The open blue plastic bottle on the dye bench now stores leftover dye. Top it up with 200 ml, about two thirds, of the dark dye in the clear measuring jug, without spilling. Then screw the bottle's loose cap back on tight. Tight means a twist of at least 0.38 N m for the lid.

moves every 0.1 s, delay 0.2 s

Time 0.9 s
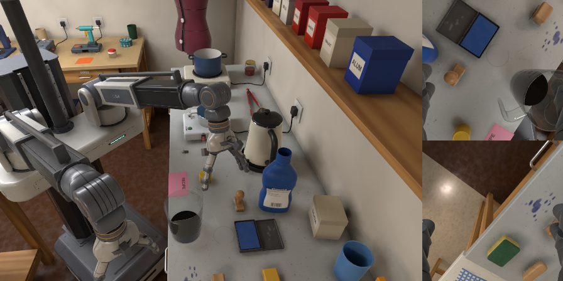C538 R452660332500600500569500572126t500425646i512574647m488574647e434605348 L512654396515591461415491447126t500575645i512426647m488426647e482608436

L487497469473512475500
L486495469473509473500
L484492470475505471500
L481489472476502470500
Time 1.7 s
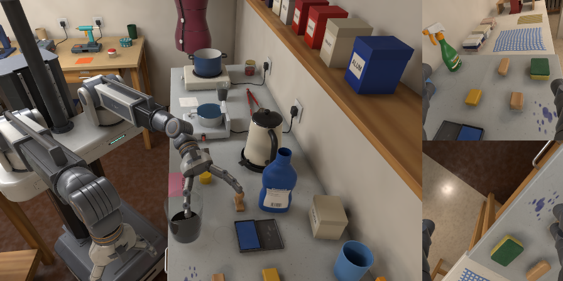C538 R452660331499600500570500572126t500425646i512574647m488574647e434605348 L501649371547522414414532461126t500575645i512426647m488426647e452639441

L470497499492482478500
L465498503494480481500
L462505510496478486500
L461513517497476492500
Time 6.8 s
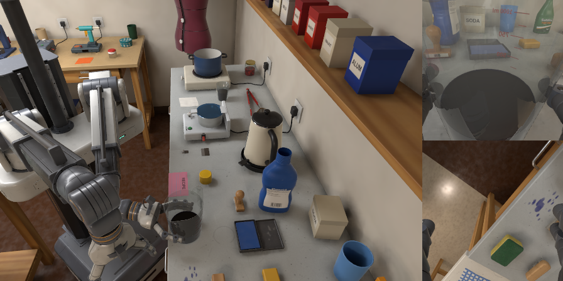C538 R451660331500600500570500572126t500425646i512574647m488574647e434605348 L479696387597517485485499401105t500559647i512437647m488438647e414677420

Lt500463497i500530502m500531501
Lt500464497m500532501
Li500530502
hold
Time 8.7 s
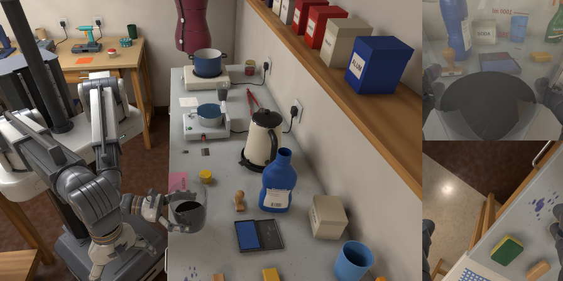C538 R451660331500600500570500572126t500425646i512574647m488574647e434605348 L486685392599514499498509400101t500556646i512438647m488439647e418669416

L530474524511483496500
L530473524512482497500
L530473525512482498500
L530473525512482499500
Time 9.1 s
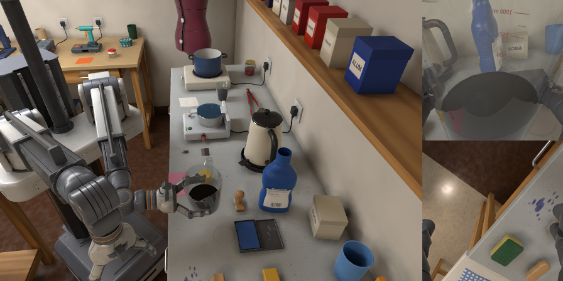C538 R452660331500600500570500572126t500425646i512574647m488574647e434605348 L498675402597507524522524405101t500556646i512438647m488439647e430665410

L530473525512483500500
L529473525511483501500
L529473526510483501500
L529473526509483501500
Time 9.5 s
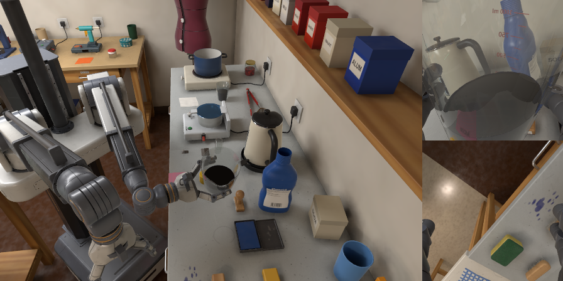C538 R452660331500600500570500572126t500425646i512574647m488574647e434605348 L511664412588502548544539419101t500556646i512438647m488439647e445659405

L530473526508484501500
L530473526508484501500
L530473526508485502500
L530475525508486503500
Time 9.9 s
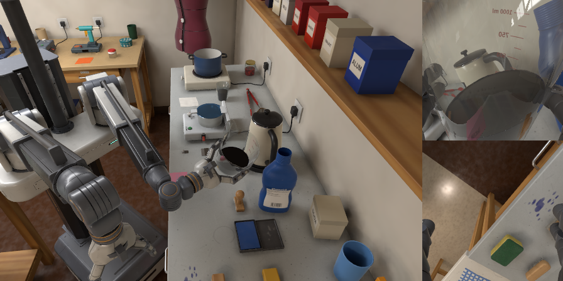C538 R452660331500600500570500572126t500425646i512574647m488574647e434605348 L523654423574496567560549437101t500556646i512438648m488439647e463654403

L529477523508487504500
L527481520508489504500
L523485517508491505500
L517489512507494504500
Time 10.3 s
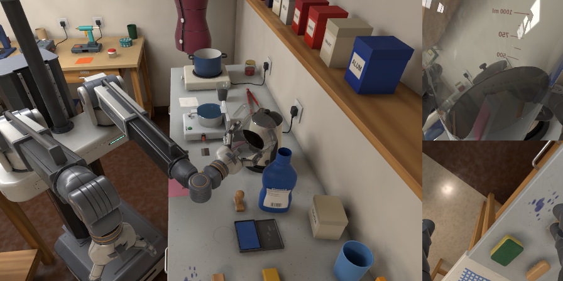C538 R452660331500600500570500572126t500425646i512574647m488574647e434605348 L536645434559491580567560457101t500556646i512438648m488439647e481649404

L512492508505496503500
L506495504503498502500
hold
L499497501
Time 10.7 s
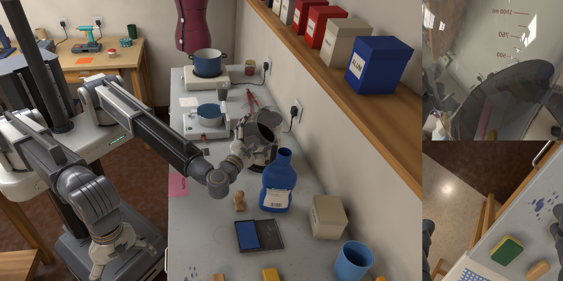C538 R452660331500600500570500572126t500425646i512574647m488574647e434605348 L541642437555488583567566465101t500556646i512438648m488439647e489648405

L499498501
hold
L499498501
hold
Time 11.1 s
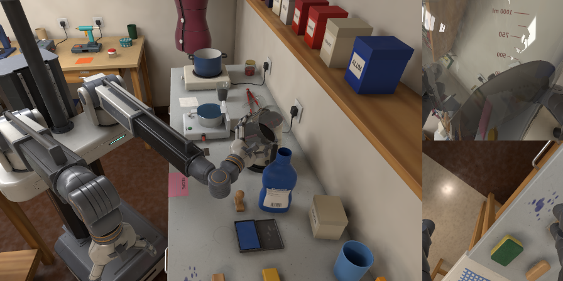C538 R452660331500600500570500572126t500425646i512574647m488574647e434605348 L541642437555488583567566465101t500556646i512438648m488439647e489649405

hold
hold
L498497500
hold
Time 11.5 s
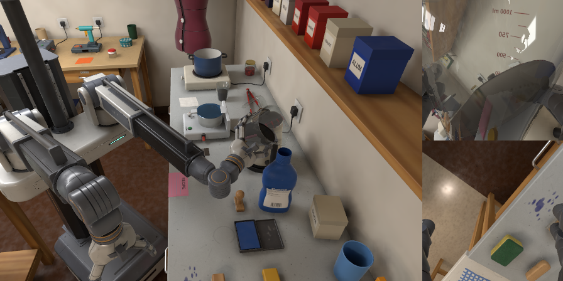C538 R452660331500600500570500572126t500425646i512574647m488574647e434605348 L541642437555488583567566465101t500556646i512438648m488439647e489648405

hold
hold
L499498502502500501500
L499497502503500501500
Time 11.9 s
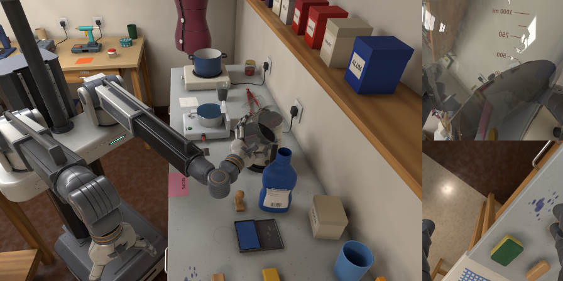C538 R452660331500600500570500572126t500425646i512574647m488574647e434605348 L541642437555488583567566465101t500556646i512438648m488439647e489648405

L499497502504499502500
L499497502505499503500
L498497502505500503500
L498497502505500503500
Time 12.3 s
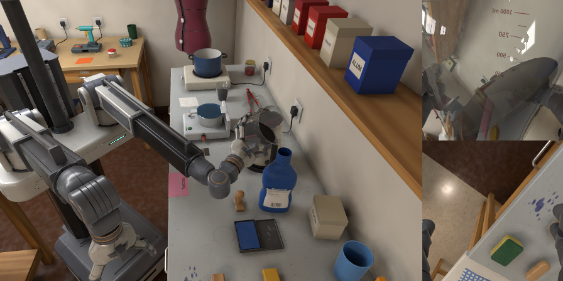C538 R452660331500600500570500572126t500425646i512574647m488574647e434605348 L541642437555485582565570469101t500556646i512438648m488439647e489650405

L499496502506500503500
L500496502506500503500
L499495501505500503500
L499495501504500503500
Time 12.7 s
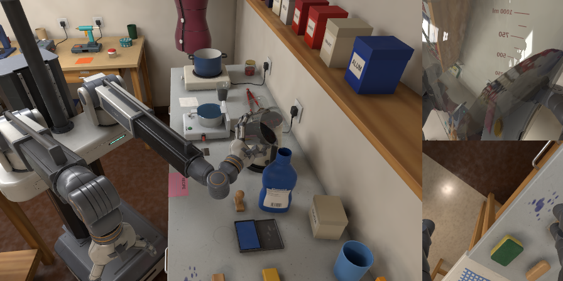C538 R452660331500600500570500572126t500425646i512574647m488574647e434605348 L541641438556481581562575475101t500556646i512438648m488439647e489651407

L499494500503500502500
L499495501503500502500
L499495501503500502500
L499495501503500502500
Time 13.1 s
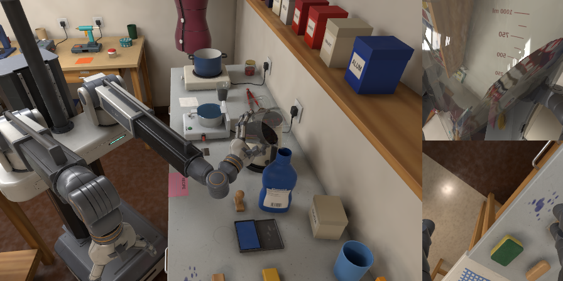C538 R452660331500600500570500572126t500425646i512574647m488574647e434605348 L541640437556479580559578480101t500556646i512438648m488439647e488651407

L499494501503500502500
L499493501503500502500
L499494501503500502500
L499495501502500502500
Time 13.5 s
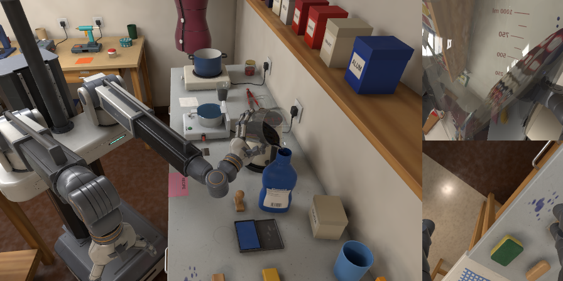C538 R452660331500600500570500572126t500425646i512574647m488574647e434605348 L541638437557477579556581483101t500556646i512438648m488439647e488651408

L499496501502500501500
L499496501
L499496501501500501500
L499496501501500501500
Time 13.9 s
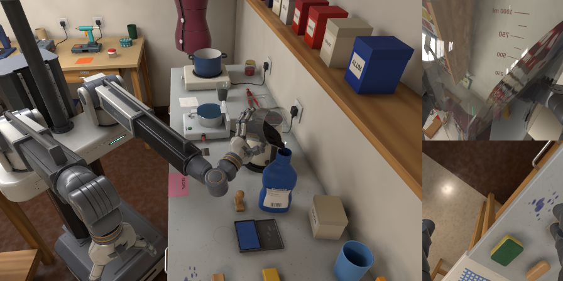C538 R452660331500600500570500572126t500425646i512574647m488574647e434605348 L541637437557476578555582485101t500556646i512438648m488439647e488651408

L499496501502500501500
hold
L499497501
hold
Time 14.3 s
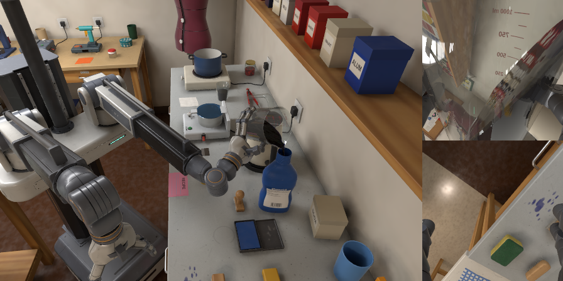C538 R452660331500600500570500572126t500425646i512574647m488574647e434605348 L541637438558475578554583487101t500556646i512438648m488439647e487650409

hold
hold
L499497501501500501500
L499496501
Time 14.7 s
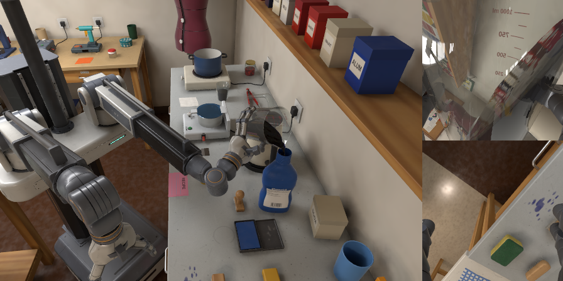C538 R452660331500600500570500572126t500425646i512574647m488574647e434605348 L541637438558475578554583487101t500556646i512438648m488439647e487650409

L499496501501500501500
L499496501501500501500
L499496501502500501500
hold
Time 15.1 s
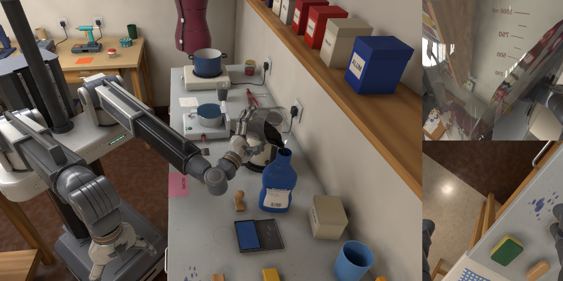C538 R452660331500600500570500572126t500425646i512574647m488574647e434605348 L541636438558475577552585489101t500556646i512438648m488439647e487650409

L499497501501500501500
L499497501501500501500
L499496500
L499496500501500500500
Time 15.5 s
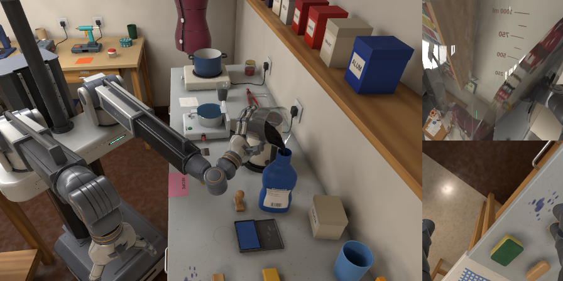C538 R452660331500600500570500572126t500425646i512574647m488574647e434605348 L541635438559474577551586490101t500556646i512438648m488439647e487650409

L499496501501500501500
L499496501502500501500
hold
L500497501501500501500
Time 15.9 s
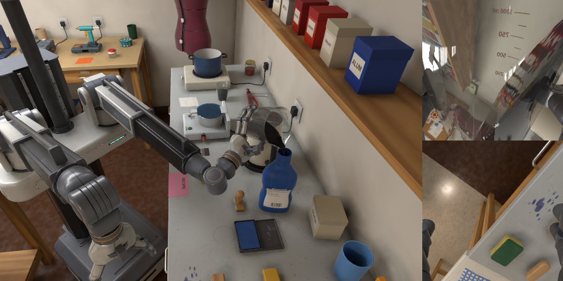C538 R452660331500600500570500572126t500425646i512574647m488574647e434605348 L541634437559473576550586492101t500556646i512438648m488439647e487650409

L500497501501500501500
L499496501
L499496501501500500500
L499496501501500501500
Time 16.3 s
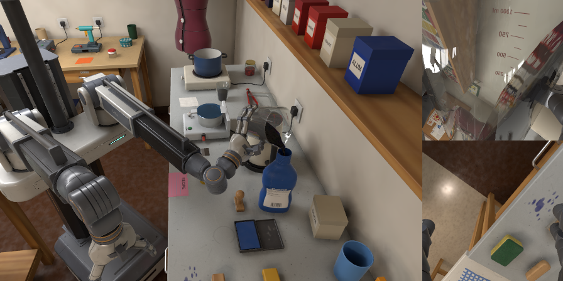C538 R452660331500600500570500572126t500425646i512574647m488574647e434605348 L541634437559472576549587493101t500556646i512438648m488439647e487650410

L499497501501500501500
L499497500501500501500
L499496500502500501500
hold
